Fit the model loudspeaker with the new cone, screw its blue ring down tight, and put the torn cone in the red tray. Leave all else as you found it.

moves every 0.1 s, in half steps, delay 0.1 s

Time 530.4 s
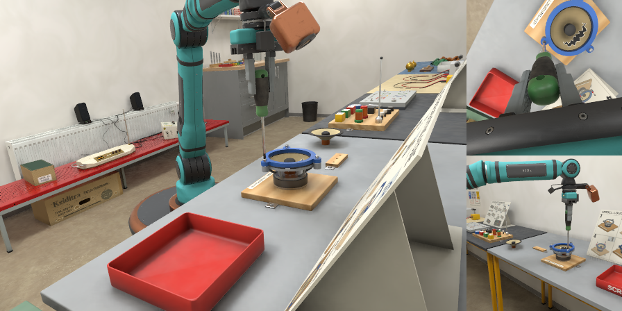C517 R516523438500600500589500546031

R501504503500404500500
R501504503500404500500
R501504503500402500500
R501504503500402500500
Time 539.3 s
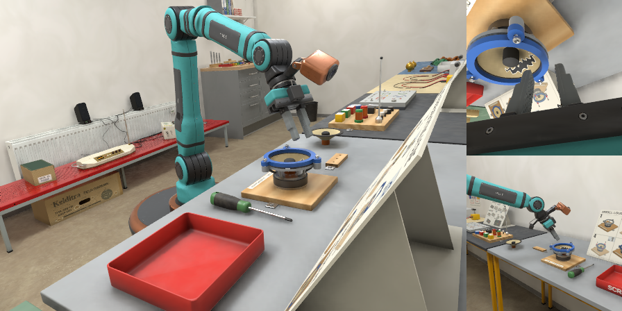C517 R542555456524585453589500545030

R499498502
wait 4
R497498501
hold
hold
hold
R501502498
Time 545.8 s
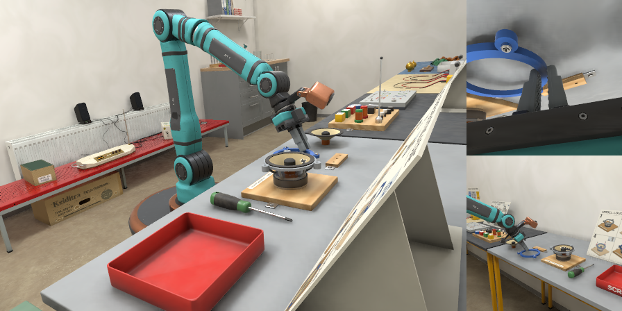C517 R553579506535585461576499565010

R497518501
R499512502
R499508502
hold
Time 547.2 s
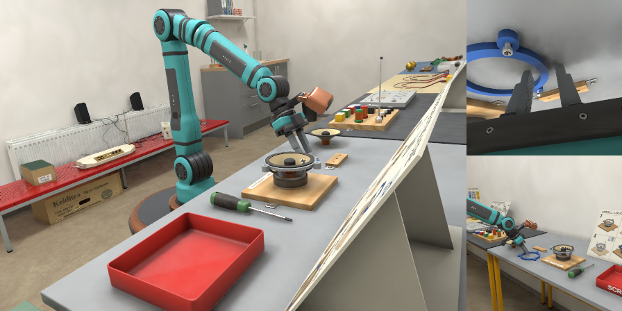C517 R552581507535585461576499565030

R466436475500504500500
R463434451500506500510
R461434421500510500500
R458436400500512500500
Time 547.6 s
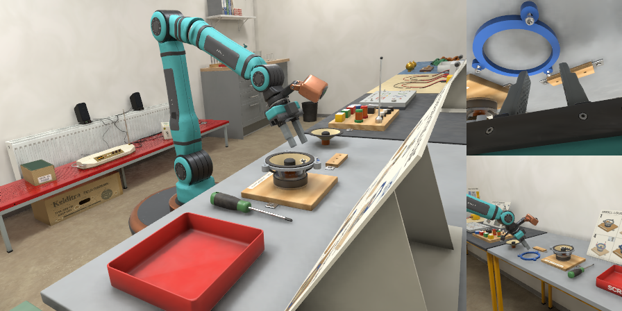C517 R546570500534585460578499563040

R456438385499512502500
R456438382497512501500
R455438379497514501500
R457438380497514501500
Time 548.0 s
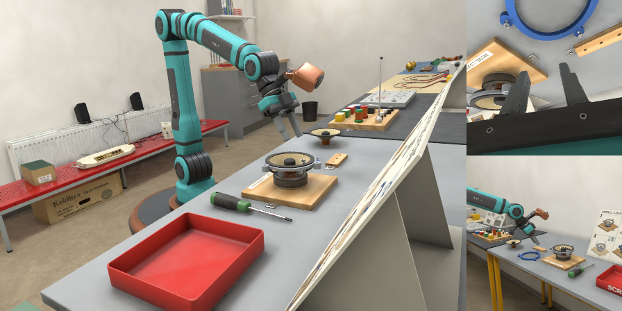C517 R539560481531585458582499557040

R457438380499514502500
R457444383499514502500
R461460393499514502500
R468482407497512501500
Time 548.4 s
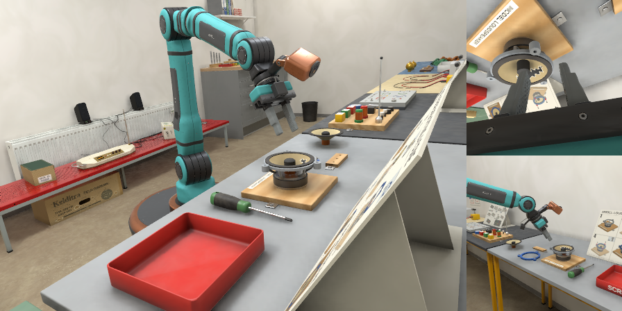C517 R532551461527585455586499551040

R479512426497510501500
R490534443498508499500
R498544463
R503538478498504499500
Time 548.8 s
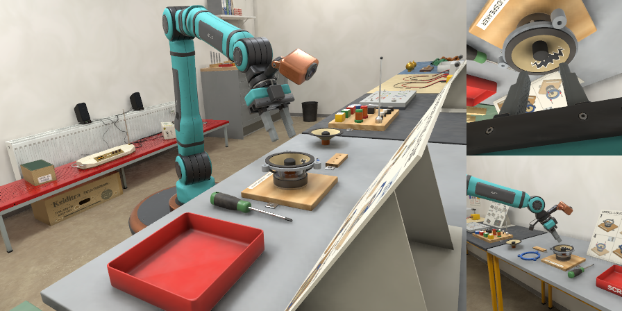C517 R530555450525585454589499546040

R501524491
hold
hold
hold
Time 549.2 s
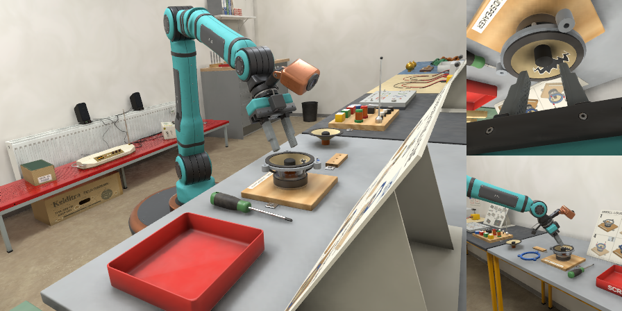C517 R530559449524585453589500546040

hold
R501502498
R503506495
R507518490
R509526487
R510530485
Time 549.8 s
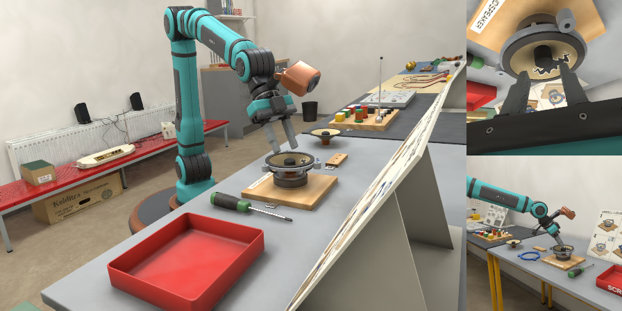C517 R530561448524585453589500546040

R510528485
R508520488
R504512493
hold
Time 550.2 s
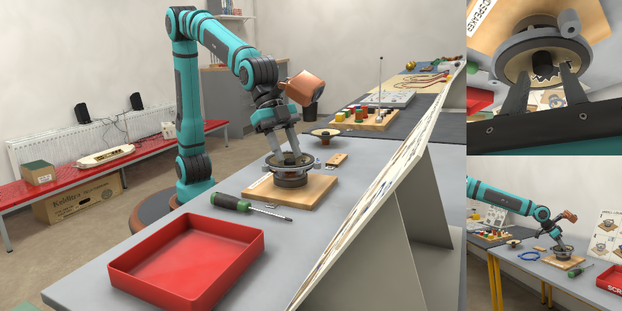C517 R532565445524585453589500546040

hold
hold
R499498502500500500482
hold
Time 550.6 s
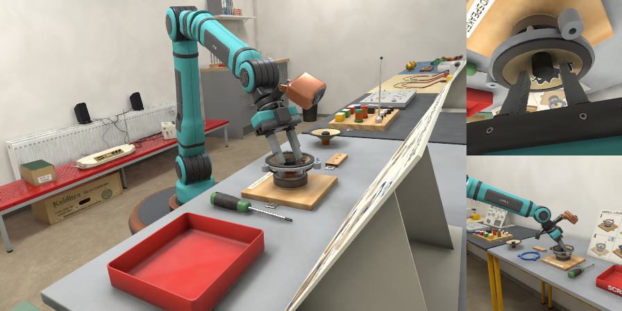C517 R532566445524585453589500546039

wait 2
R499496502
R499492502500500500495
R499486502
R499480502
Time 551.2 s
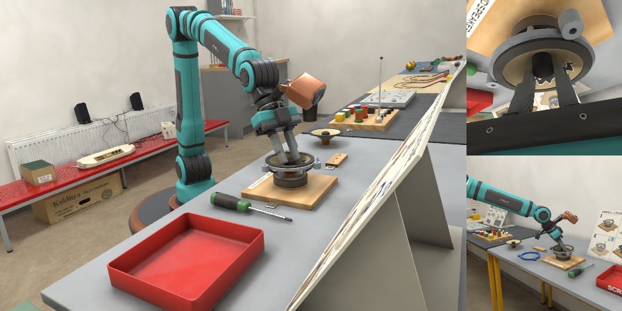C517 R532566445524585453589500546026

R499480502
hold
hold
hold
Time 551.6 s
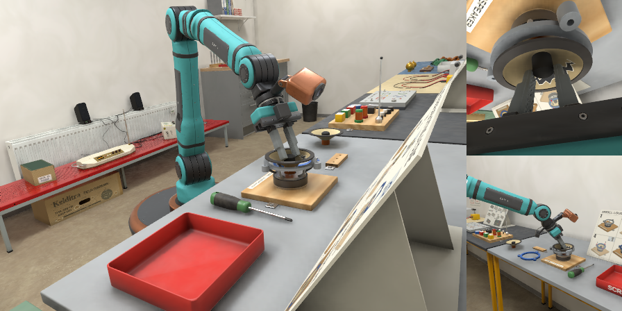C517 R532563445524585453589500546026

hold
R501486503
R501472503
R501444503500498500500
R502420504500496500500
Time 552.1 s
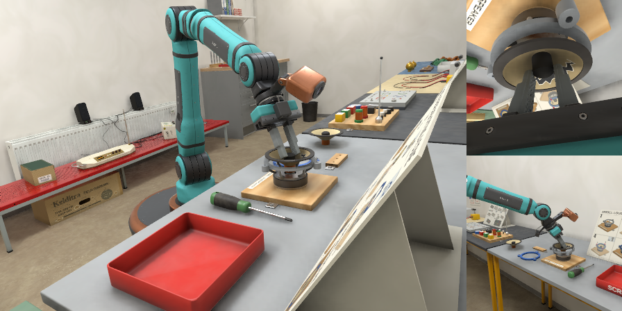C517 R532561445524585453589500546026

R509408511500492500500
R522412522500488500500
R544436539500484500500
R565460555500482500500
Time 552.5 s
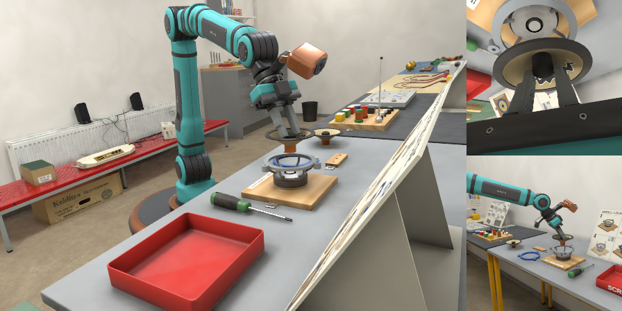C517 R533549446526585454587500549026

R585490575500480500500
R597508585500480500500
R604522593500480500500
R608528595501480498500
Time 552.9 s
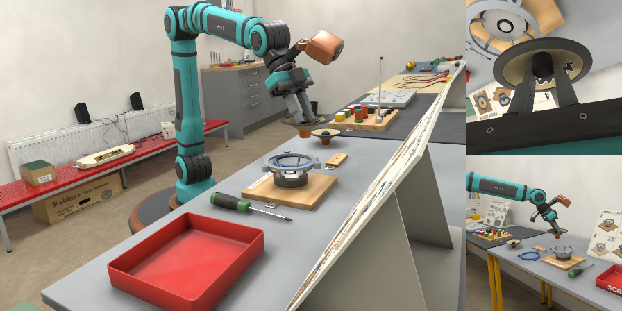C517 R548545458531585457581501559026

R608528598501480498500
R608530598501478498500
R608530598501478498500
R606530597501478498500
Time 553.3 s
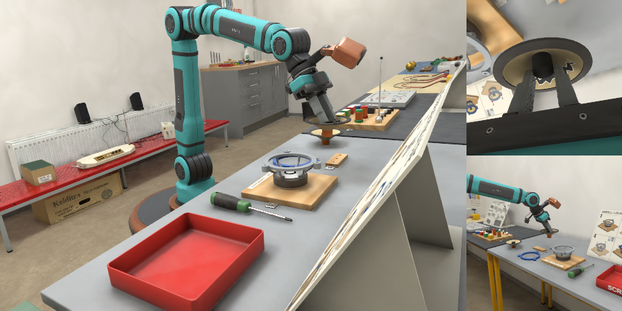C517 R566550474535585461573501568026

R606530597501480498500
R606528597501480498500
R608528598501480498500
R608528598501480498500
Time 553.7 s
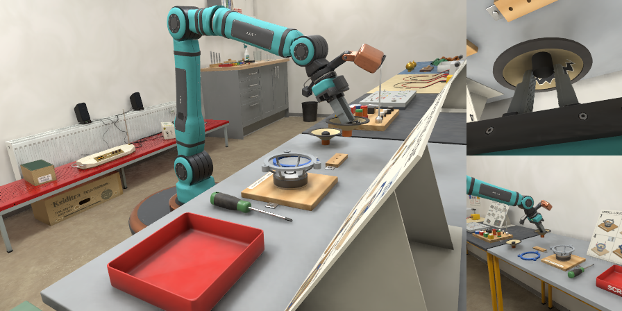C517 R584555490540585466565500576026

R608530598501480498500
R606530597501480498500
R604530593501480498500
R599532589501480498500
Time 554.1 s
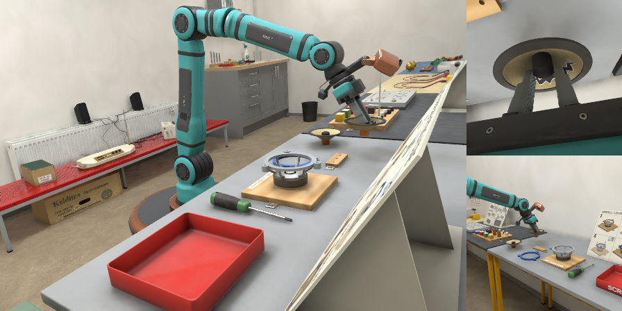C517 R602561505543585470556500583026

R585538578501482498500
R569542562501486498500
R545536541
R523528523501494498500
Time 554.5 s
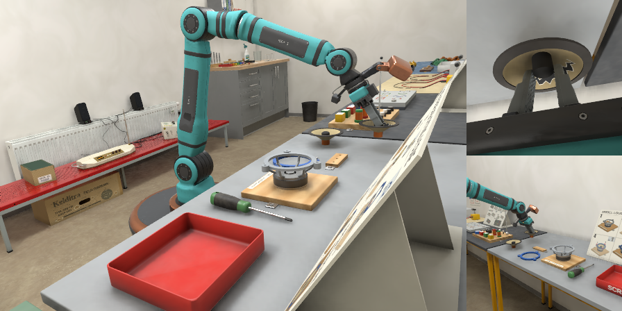C517 R615566517546585474549500587026

R509514511
hold
R499500502500500500500
hold
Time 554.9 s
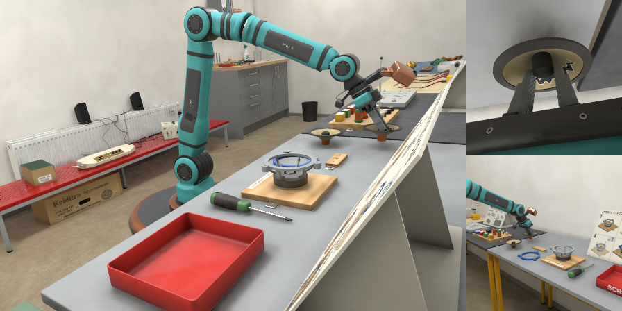C517 R619570520547585476546500589026

R497498501
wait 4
R496496499
hold
hold
hold
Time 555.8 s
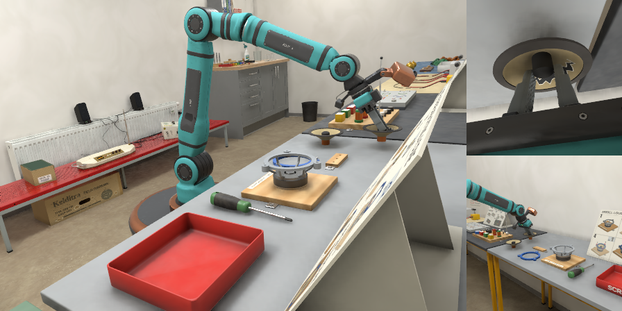C517 R619570520547585476546500589026

R498504499
R498510499
R498520499
R499524502
R499520502
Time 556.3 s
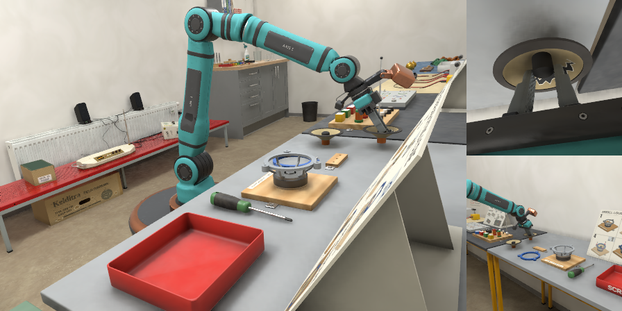C517 R619573520547585476546500589026

R499514502
hold
R497500501500500500516
hold
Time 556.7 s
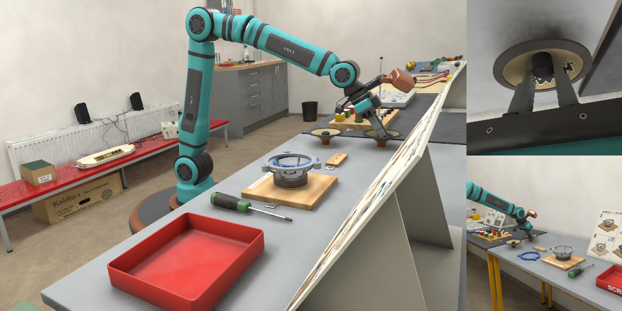C517 R619575520547585475547500589026

hold
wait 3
R494490501
R487482506
R472468513
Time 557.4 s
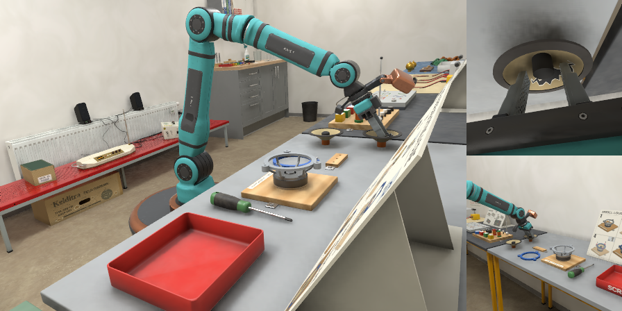C517 R619575520547585476546500589042

R454460522
R434456531502500501500
R419458540501500503497
R403466546502500504500
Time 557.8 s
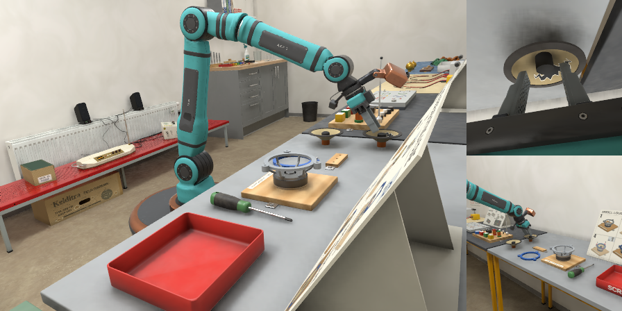C517 R611569523547585476546500589042

R391474553501500506500
R384478555504500505500
R383480557504500505500
R390486554504502505500
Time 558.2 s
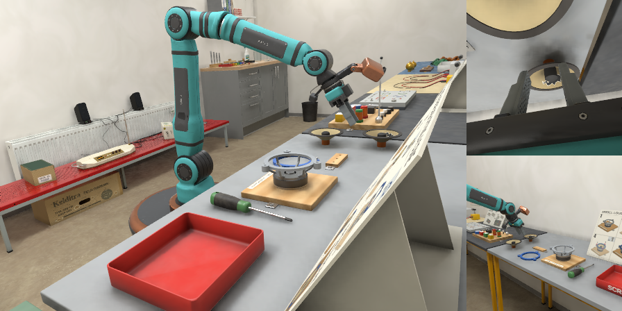C517 R594565532545586477546500589039

R400492549501502506500
R420504538
R444514527502500504500
R466520516
